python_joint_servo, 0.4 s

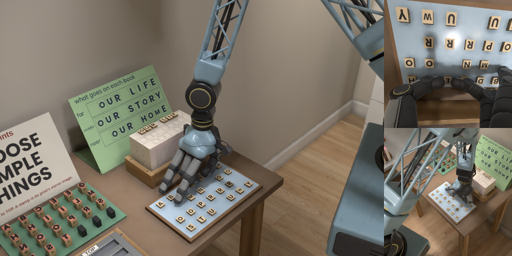R joints 20 43 14 125 -24 14 -59, 573 -52 797, 2 6 -100, 29 95 7, 11, tips 0 -19 158, 30 114 166, 0 15 160, -30 115 165. Torso joints 534. Camera 131 787 1608, 40 -73 -56, -88 -47 -2
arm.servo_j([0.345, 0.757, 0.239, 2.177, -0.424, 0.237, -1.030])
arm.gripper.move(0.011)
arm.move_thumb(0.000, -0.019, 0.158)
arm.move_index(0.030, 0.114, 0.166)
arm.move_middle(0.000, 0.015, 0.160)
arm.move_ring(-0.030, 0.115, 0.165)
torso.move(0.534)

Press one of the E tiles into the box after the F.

arm.servo_j([0.355, 0.740, 0.250, 2.183, -0.421, 0.250, -1.034])
arm.gripper.move(0.000)
arm.move_thumb(0.000, -0.017, 0.157)
arm.move_index(0.030, 0.106, 0.170)
arm.move_middle(0.000, 0.012, 0.159)
arm.move_ring(-0.030, 0.113, 0.166)
